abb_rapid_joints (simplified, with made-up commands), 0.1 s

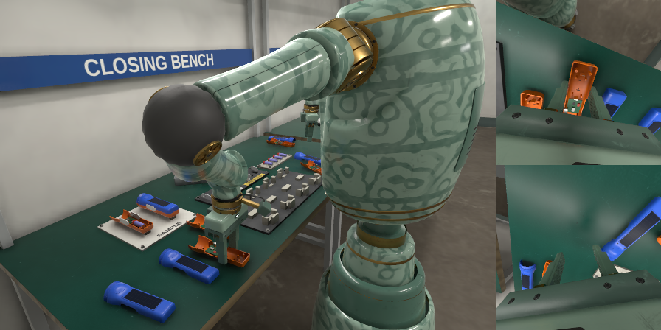R joints 35 75 -43 100 93 -86 15, 428 -473 79, 11 -5 -99, -54 84 -10, 54. L joints 57 80 -99 133 63 -72 93, 268 335 19, 6 1 -100, -12 99 1, 38. Torso joints 318. Base. Camera -124 774 452, 55 -76 -35, -82 -57 -5
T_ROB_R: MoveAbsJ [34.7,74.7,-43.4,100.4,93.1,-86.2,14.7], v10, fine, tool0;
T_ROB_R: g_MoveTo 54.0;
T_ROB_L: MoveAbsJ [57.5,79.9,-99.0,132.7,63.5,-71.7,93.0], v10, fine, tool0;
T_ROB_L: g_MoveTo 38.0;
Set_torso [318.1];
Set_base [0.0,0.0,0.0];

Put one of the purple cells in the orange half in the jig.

T_ROB_R: MoveAbsJ [44.5,66.7,-49.5,96.5,96.9,-94.5,1.2], v400, fine, tool0;
T_ROB_L: MoveAbsJ [57.4,79.9,-99.0,132.6,63.4,-71.6,93.1], v10, fine, tool0;
T_ROB_L: g_MoveTo 28.1;
Set_base [0.1,0.1,0.0];
